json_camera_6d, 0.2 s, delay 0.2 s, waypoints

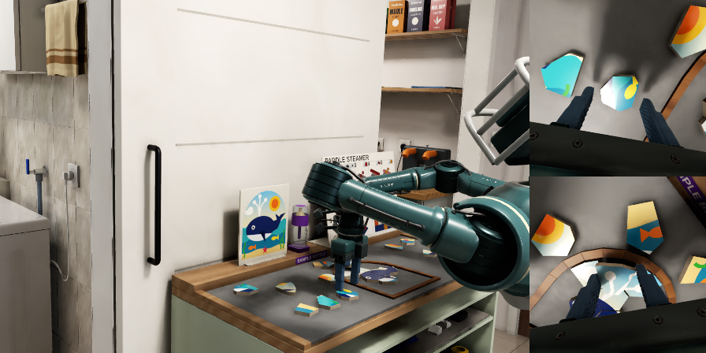R 235 244 1573, -4 99 16, -16 -16 97, 50. L 214 276 1372, -5 99 15, 64 -9 76, 65. Base. Camera 520, 4 -99 -15
{"right": {"position": [0.235, 0.244, 1.573], "rotation": [-0.987, -0.014, -0.162, -0.158, -0.164, 0.974], "gripper": 0.050}, "left": {"position": [0.214, 0.276, 1.372], "rotation": [-0.768, -0.131, 0.627, 0.639, -0.087, 0.764], "gripper": 0.065}, "base": [0.000, 0.000, 0.000]}

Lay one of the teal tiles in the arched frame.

{"right": {"position": [0.231, 0.251, 1.576], "rotation": [-0.987, -0.016, -0.162, -0.157, -0.165, 0.974], "gripper": 0.046}, "left": {"position": [0.214, 0.283, 1.373], "rotation": [-0.765, -0.132, 0.630, 0.642, -0.086, 0.762], "gripper": 0.065}, "base": [0.001, 0.000, -0.001]}
